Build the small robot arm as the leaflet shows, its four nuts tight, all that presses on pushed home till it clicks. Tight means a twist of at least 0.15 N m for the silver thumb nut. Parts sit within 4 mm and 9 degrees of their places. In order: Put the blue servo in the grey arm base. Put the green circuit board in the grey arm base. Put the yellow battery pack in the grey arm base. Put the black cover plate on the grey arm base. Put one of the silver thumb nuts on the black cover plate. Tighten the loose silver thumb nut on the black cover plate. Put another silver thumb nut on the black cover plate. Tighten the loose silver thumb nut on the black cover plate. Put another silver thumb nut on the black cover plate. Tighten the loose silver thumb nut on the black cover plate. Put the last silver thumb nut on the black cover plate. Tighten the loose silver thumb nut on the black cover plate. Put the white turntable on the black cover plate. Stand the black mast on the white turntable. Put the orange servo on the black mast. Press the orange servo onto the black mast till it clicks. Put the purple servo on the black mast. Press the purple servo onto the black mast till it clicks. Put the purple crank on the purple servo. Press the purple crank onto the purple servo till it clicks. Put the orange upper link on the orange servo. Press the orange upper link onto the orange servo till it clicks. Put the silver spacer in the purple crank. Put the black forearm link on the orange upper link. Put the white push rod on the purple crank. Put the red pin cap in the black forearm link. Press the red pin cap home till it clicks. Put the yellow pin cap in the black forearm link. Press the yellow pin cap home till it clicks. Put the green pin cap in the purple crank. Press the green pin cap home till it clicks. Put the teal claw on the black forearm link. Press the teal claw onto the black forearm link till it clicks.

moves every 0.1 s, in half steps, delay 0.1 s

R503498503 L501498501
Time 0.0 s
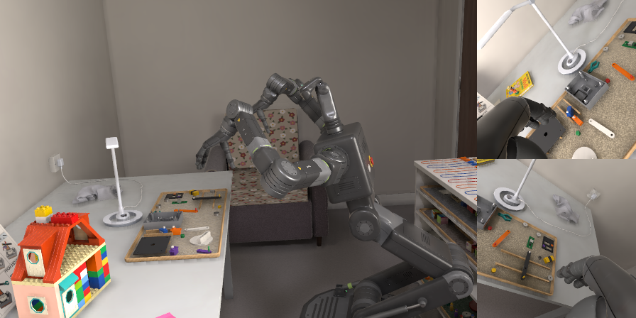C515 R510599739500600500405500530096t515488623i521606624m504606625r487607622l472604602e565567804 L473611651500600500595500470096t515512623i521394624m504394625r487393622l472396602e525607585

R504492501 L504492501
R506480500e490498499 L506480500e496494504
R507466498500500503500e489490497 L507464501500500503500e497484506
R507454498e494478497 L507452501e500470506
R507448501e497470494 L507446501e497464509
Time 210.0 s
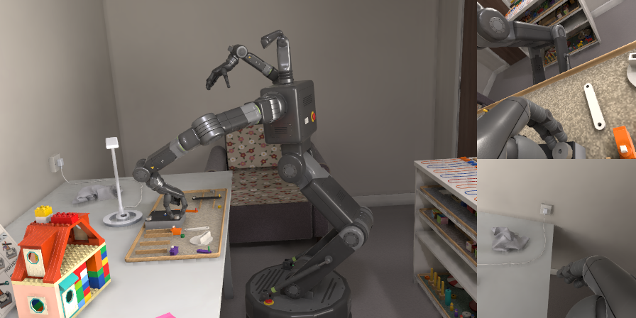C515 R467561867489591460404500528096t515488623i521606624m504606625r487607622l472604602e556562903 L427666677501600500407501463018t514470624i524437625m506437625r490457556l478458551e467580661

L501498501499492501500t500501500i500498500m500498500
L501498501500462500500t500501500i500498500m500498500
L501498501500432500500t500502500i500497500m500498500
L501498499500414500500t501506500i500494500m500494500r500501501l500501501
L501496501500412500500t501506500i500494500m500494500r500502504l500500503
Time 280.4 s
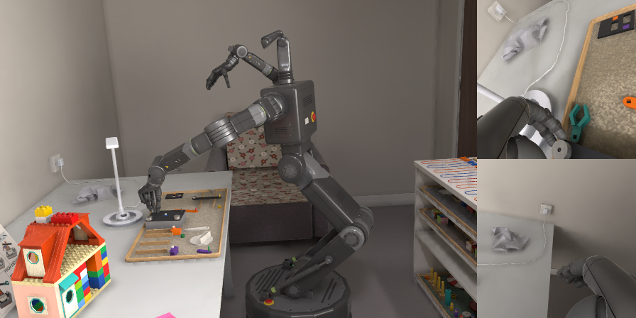C515 R467561867489591460404500528096t515488623i521606624m504606625r487607622l472604602e556562903 L402666699501600500569500428030t515476624i524431626m506431625r490458557l478459551e479582652

L503498503500450500500i500499500m500498500r500501506l501501505
L501498501500450500500
L500498503500452500500m500501500r500499503l500500502
L501498501501450501500r500500502l500500502
L501498501500444500500r500500502
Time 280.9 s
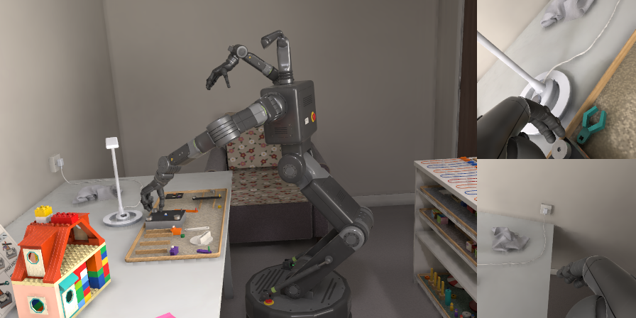C515 R467561867489591460404500528096t515488623i521606624m504606625r487607622l472604602e556562903 L402666699501600500592500460034t515478624i524428626m507428625r490459564l478461557e481581650

L500498500499432501500l501500502
L499498501499424501500r500500501e478510515
L497498500500416503500
L499496501501412501500
L501498501500410500500
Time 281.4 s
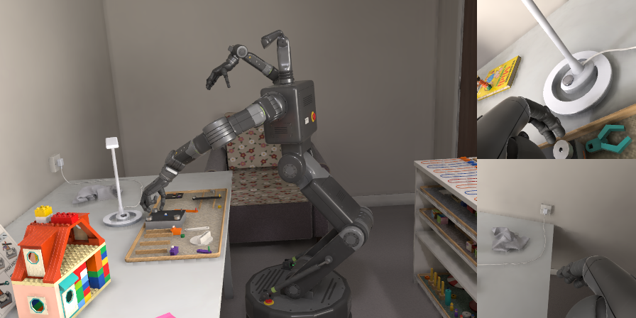C515 R467560867489591460404500528096t515488623i521606624m504606625r487607622l472604602e557562903 L402665699499600501596501527034t515478624i524428626m507428625r490460566l479461559e477583653

L500498500499412499500
L500500500499412499500e447530552
L501500501499422499500
L503498503499456499500
Lt500496500i500506500m500504501
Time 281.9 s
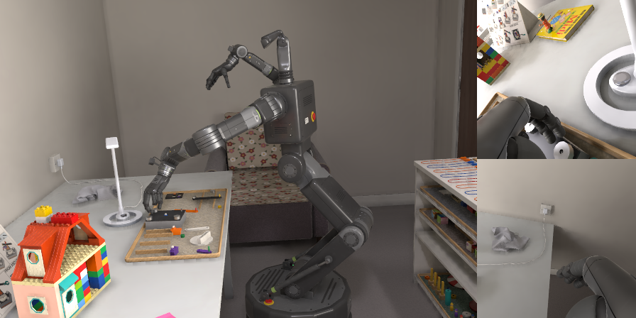C515 R467561867489591460404500528096t515488623i521606624m504606625r487607622l472604602e557562903 L402665699498600500558501581034t515478624i524428626m507428625r490460566l479461559e466590664

Lt500495500
L501498499i500506500m500505500
Lt500496500i500506500m500506500
L500498500500514500500t500496500i500506500m500506500
L501498501500546500500t500496500i500502500m500505500
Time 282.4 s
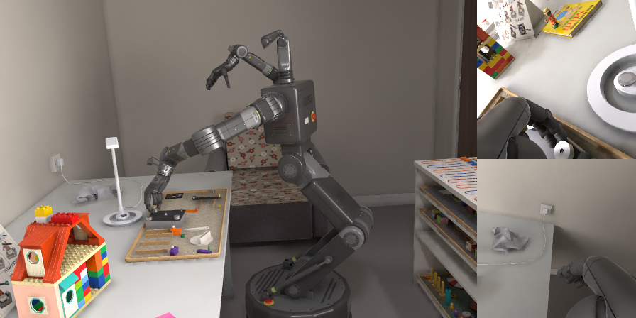C515 R467561867489591460404500528096t515488623i521606624m504606625r487607622l472604602e557562903 L402665699499600499554501584021t515472624i524436626m507436626r490460566l479461559e465591665

L503500500500574500500t500501500m500506500
L503498500500586500500t501497499i499505499m500502499
L503498500501588499500t501491498i499508498m500503498r500500498l500500498
L503498503501590499500t501486496i498511497m500504497r500500497
L502498504501590501500l501500497
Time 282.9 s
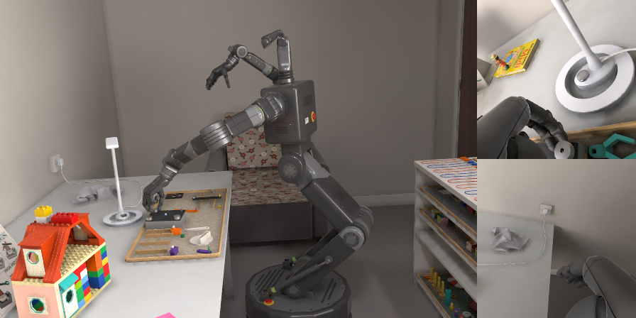C515 R467560867489591460404500528096t515488623i521606624m504606625r487607622l472604602e557562903 L402665699500600500594501534018t515470624i524436626m506439625r490460565l479461558e474585656

L504498504503584500500t501489497r500500497
L504498504501578499500i498511496m499505498r500500497l501499497
L503498503500566500500r500500497
L501498501501554501500r500500497l500500498
L503496500500548500500r500500497l500500498
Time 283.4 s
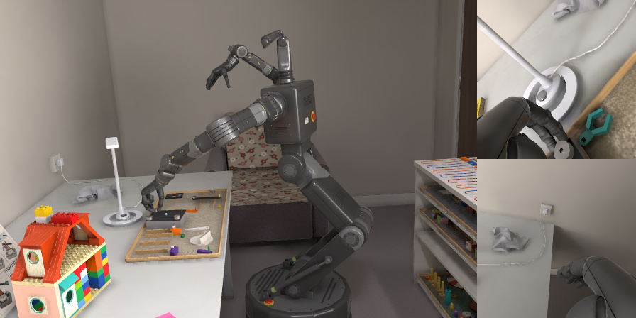C515 R467561867489591460404500528096t515488623i521606624m504606625r487607622l472604602e557562903 L402666699500600500594500467016t514470624i524437626m506439625r490460560l479460554e481581651

L503496500500548500500
L503498500501548499500
L501498499501548499500r499499498l500499499
L503496500501548499500
L503498500499560499500
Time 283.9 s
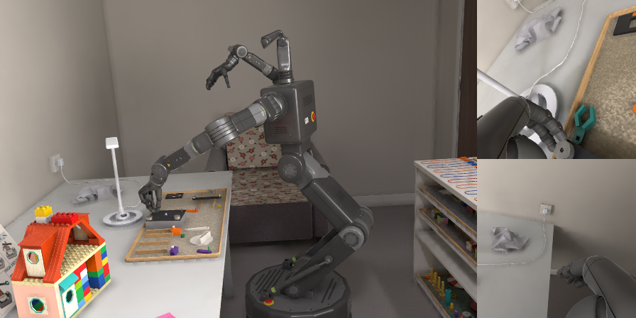C515 R467561867489591460404500528096t515488623i521606624m504606625r487607622l472604602e557562903 L402666699500600500572500431016t515469624i524436626m506440625r490459557l479460552e480581651

L503496500499572499500i498512497r500498499l500499499
L503496500501562499500
hold
L504496498501510499500
hold
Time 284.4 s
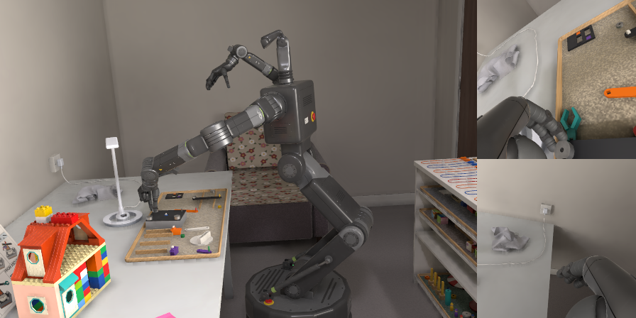C515 R467561867489591460404500528096t515488623i521606624m504606625r487607622l472604602e557562903 L401666700500600500537500407016t515469624i524436626m506440625r490457556l478458551e475586655

hold
L503498500500500500500
hold
L503496500m501503499
hold
Lt500492498i499510497m500502499
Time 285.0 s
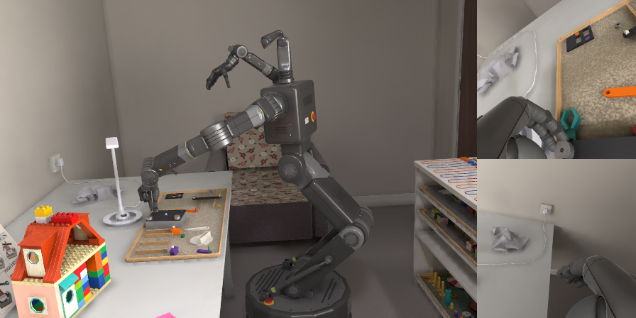C515 R467561867489591460404500528096t515488623i521606624m504606625r487607622l472604602e557562903 L401666700499600500536500407016t515469624i524436626m506440625r490457556l478458551e475586656

Lt500497499i500504499m499501499
L504496498500498497500t500501500i500499500m499500500
L507498501t500501500i499499500m500499500
L509498503499494499500t500502500i499498500m500498500
L509500503499470499500t500503500i499498500
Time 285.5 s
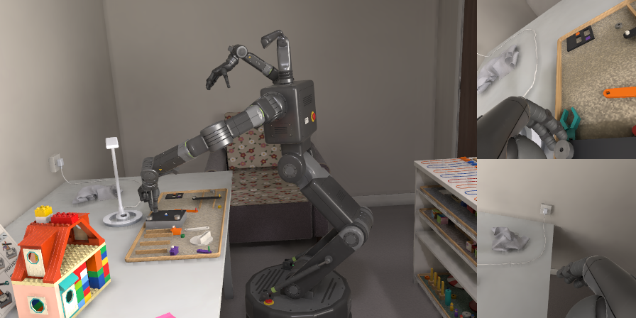C515 R467561867489591460404500528096t515488623i521606624m504606625r487607622l472604602e557562903 L402665700500600500537500407020t514471624i524434627m505438625r490457556l478458551e475586655

L507500501499442499500t500505500i500495499m500495499r500500501l500500501
L504498501501432499500t501506500i500494499m501491500r500501502l500501504
L503496503501438501500i500496499m501491500r500502506l500501503
L501496501501446501500m501495500r500501504l501502505
L500496503500450500500m501500500l500500503
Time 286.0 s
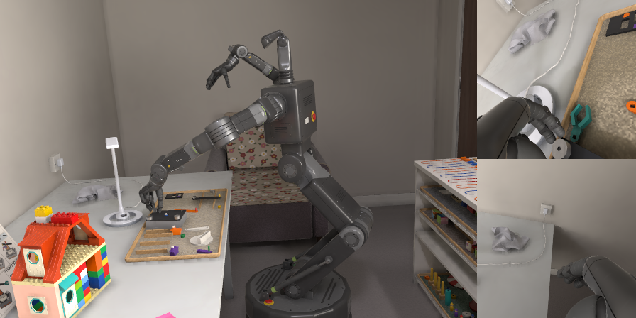C515 R467560867489591460404500528096t515488623i521606624m504606625r487607622l472604602e557562903 L403666700501600500575499434035t515477624i523428626m506427625r490459560l478459554e480582651

L501498501501448499500m500502500r500500502l500500503
L500498503500448500500i500501500l500500502
L501498501500448500500r500500502
L500498503500442500500r500500502
L500498500500432500500r500500502l501500501
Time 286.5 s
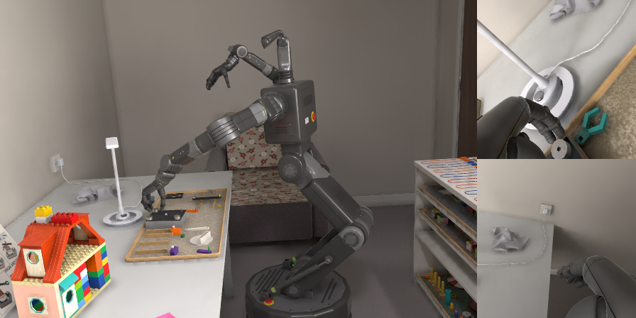C515 R467561867489591460404500528096t515488623i521606624m504606625r487607622l472604602e557562903 L403666700501600501596499474034t515478624i523429625m506429625r490459563l478460558e481581650

L499498501500422500500r500500502
L499496501499416501500
L499498501499412501500r500501501l500501501e460524531
L500498500500410500500
L500498500500410500500
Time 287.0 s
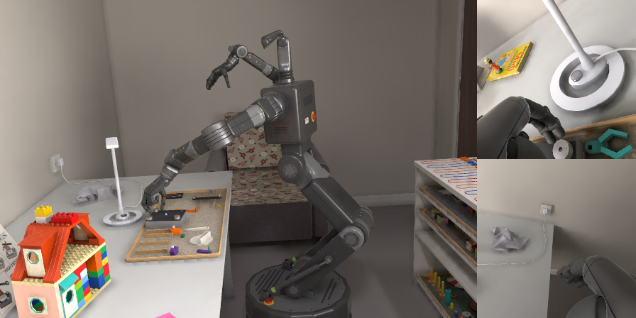C515 R467561867489591460404500528096t515488623i521606624m504606625r487607622l472604602e557562903 L402666700500600501590500543034t515478624i523429625m506429625r490460566l479461560e476585655

L501498501500410497500
L501498501500426497500
L501498501499460499500
L503500500499488499500t500496500i500505500m500504500
hold
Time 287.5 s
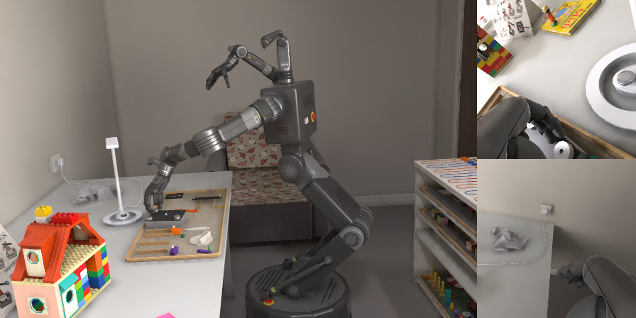C515 R467561867489591460404500528096t515488623i521606624m504606625r487607622l472604602e557562903 L402665700499600501553500585034t515478624i523429625m506429625r490460566l479461560e466592664

Li500505500m500504500
L501498501500502500500t500497500i500505500m500504500
L501498501500518500500t500497500i500505500m500504500
L500498500500550500500t500497500i500501499m500504500
L503498500500576500500t500497500i500500499m500504500
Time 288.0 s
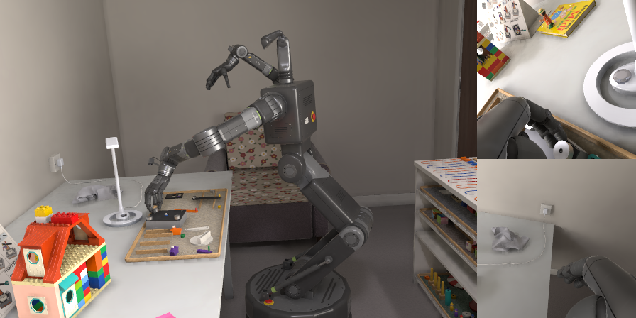C515 R467561867489591460404500528096t515488623i521606624m504606625r487607622l472604602e557562903 L402666700500600501560499580022t515472624i524436626m506436625r490460566l479461560e467592664

L503498500500588500500t500499500m500505500
L503498500500588500500i500501500m500501500
L501496501501588501500t500494499i499505500m500501499r500500499l500499498
L503496503501588501500t500492498i499505499m500502498r500500497l501500497
L503498503501584501500t500494499l501500497
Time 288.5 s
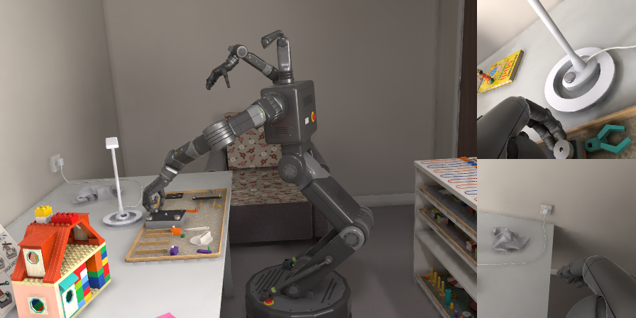C515 R467560867489591460404500528096t515488623i521606624m504606625r487607622l472604602e557562903 L402666699501600500599499517019t515470624i524435626m506438625r490460565l478461559e477585654

L503498503503578500500t501495498i500506498r500500497l501499497
L503496503503566500500t501494498m500504498r500500497l501500497
L503496503501556501500t501492498i499507498m500505498r500500497l500500498
L501496501499550501500t501491498r500500497l500500498
L501496501500548500500i499507498r500500497l500500498
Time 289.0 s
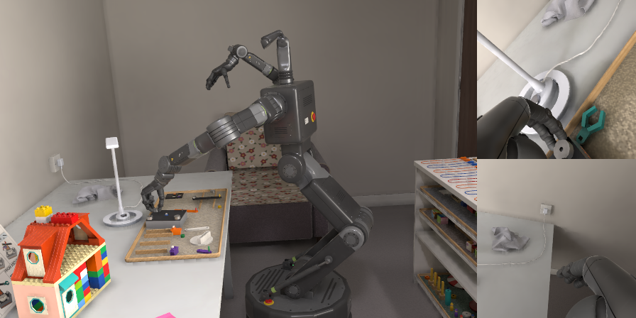C515 R467561867489591460404500528096t515488623i521606624m504606625r487607622l472604602e557562903 L402666700501600501590499457017t515469624i524435625m506438624r490460560l479461555e481581650

L501496501500550500500l500499498
L501496501500552500500i499508498r500499498l500499498
L503496500500554500500
L503498500500564500500e475512518
L503496500501572501500r499499499l500499499
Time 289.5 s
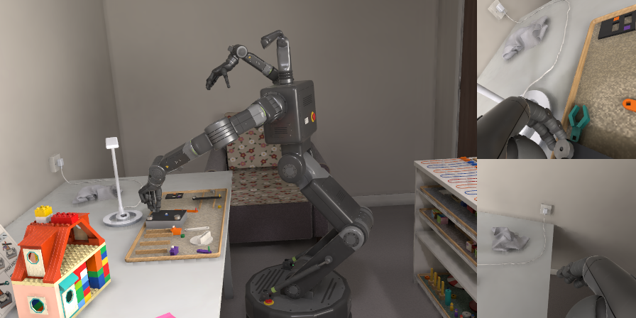C515 R467561867489591460404500528096t515488623i521606624m504606625r487607622l472604602e557562903 L402666700501600500563499422017t515468624i524435626m506438625r491459557l479459552e479583652

L504496501501552501500
L504496501500524500500
Lr500498499
hold
hold
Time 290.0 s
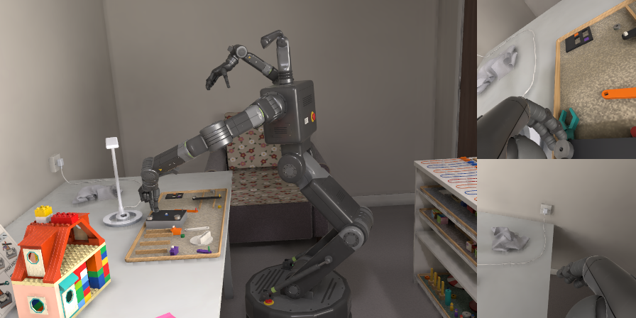C515 R467561867489591460404500528096t515488623i521606624m504606625r487607622l472604602e557562903 L402666700501600500536500407017t515468624i524435626m506438625r490457556l478458551e475585656

L503496500500500500500
hold
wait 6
L503496500499498501500t502494498i499506498m500503499
L506496500t501498500i500502500m500501500
L509496503499498501500t500501500i500499500m500499500
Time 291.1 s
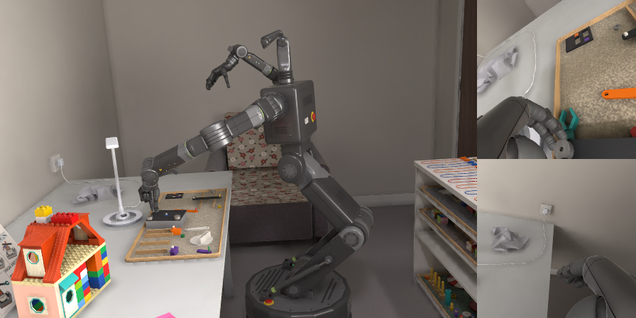C515 R467561867489591460404500528096t515488623i521606624m504606625r487607622l472604602e557562903 L402666700501600500537500407017t515469624i524435625m506438625r490457556l478458551e475586656

L510496504499494501500t500501500i500499500m500499500
L509498503497470500500t500502500i500498500m500498500
L507498501499444499500t500502500i500497500m500498500
L504498501500434500500t500505500i500494500m500495499r500501501l500501501
L504498501500440500500t500506500i500496500m500494499r500501502
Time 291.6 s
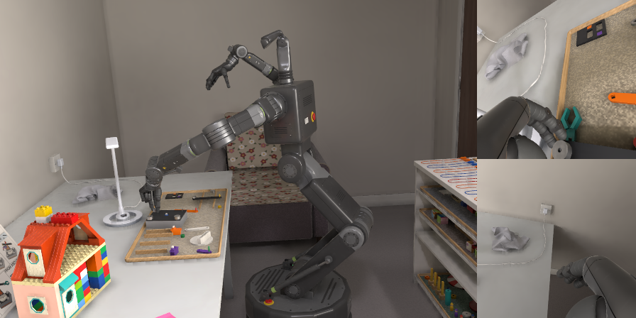C515 R467561867489591460404500528096t515488623i521606624m504606625r487607622l472604602e557562903 L403666700501600499555499416023t515471624i524432626m506434625r490457556l478458551e478583653

L501496501500446500500m500494499r500502506l501502505
L500496503500450500500m500497500r500501504l501501504
L500498503500448500500m500500501
L500498503499448501500r500502503l500500502
L501498501499446501500r500502503
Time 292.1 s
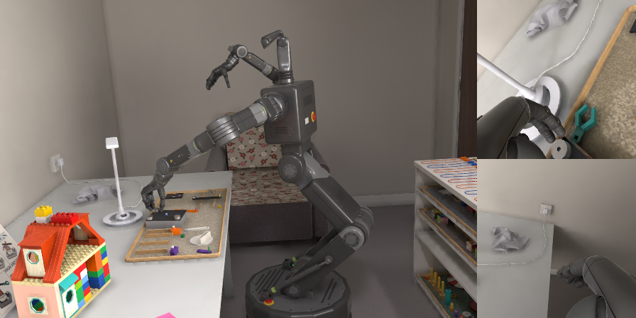C515 R467561867489591460404500528096t515488623i521606624m504606625r487607622l472604602e557562903 L403666700501600499588498452034t515477624i524428626m506428625r490459561l479460555e481581650

L501498501500438500500r500501503l500500502
L499498501500426500500l500500502
L497496500499416501500r500499501
L499496501497412500500r500499501l500500502
L500498500499410499500r500499501e456524535
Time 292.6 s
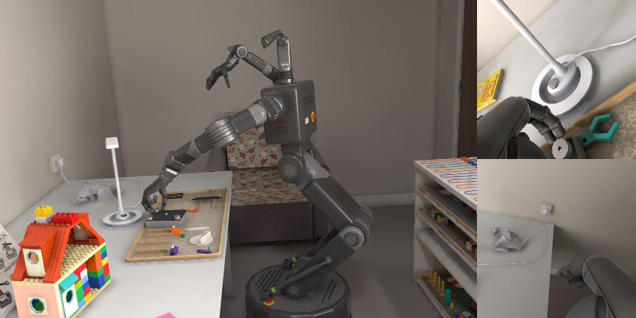C515 R467560867489591460404500528096t515488623i521606624m504606625r487607622l472604602e557562903 L403666700501600499600499508034t515477624i524428626m506428625r490461565l478461558e478583652

L500500500499410499500l501500501
L500498500497412500500r500500501
L501498501499412499500
L501498501499432499500
Li499502500m500501500
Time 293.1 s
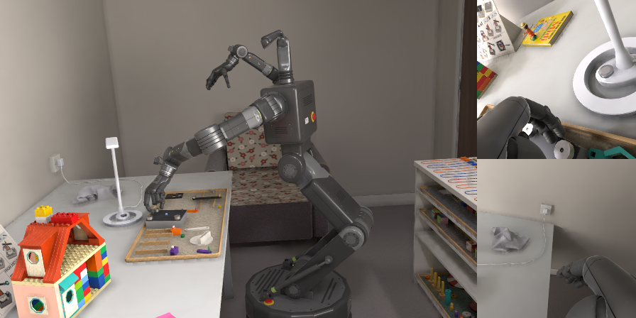C515 R467561867489591460404500528096t515488623i521606624m504606625r487607622l472604602e557562903 L403665700501600500565499576034t515477624i524428626m506428625r490460566l479461560e467590663

Lt500496501i499506500m500505500
Li500506500m500505500
Lt500495500i500506500m500505500
Lt500494500i500506500m500505500
L501498501500522500500t500494500i500507500m500505500
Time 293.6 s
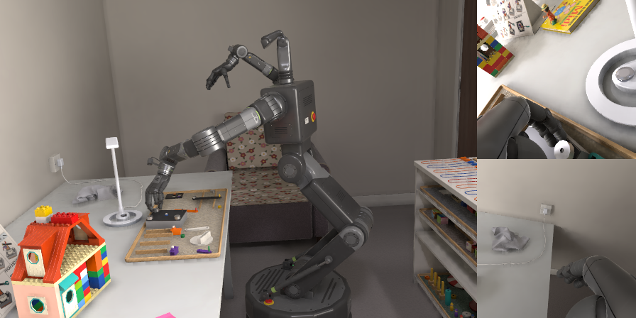C515 R467561867489591460404500528096t515488623i521606624m504606625r487607622l472604602e557562903 L403665700502600500553499585024t515473625i524435626m506434625r490460566l479461560e465592665

L501500501500556500500t500498500i500501499m500505500
L503500500501580499500t501497499i500505499m500501500
L503498500503588500500t501492498i499507498m500502499r500500499l500500499
L504498501501590501500t501488497i498510498m500504498r500500497l500500497
L504498501501590501500t501485496i498511497m500505498
